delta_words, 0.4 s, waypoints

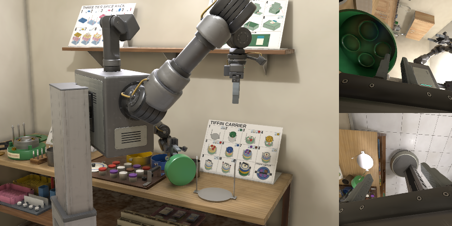R 236 200 1327, 0 100 0, -20 0 -98, 110. L 46 563 1837, 30 0 -95, 0 -100 0, 26. Camera 715, 0 19 98, 100 0 0

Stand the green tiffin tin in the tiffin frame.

R right 0 L right 5 near 16
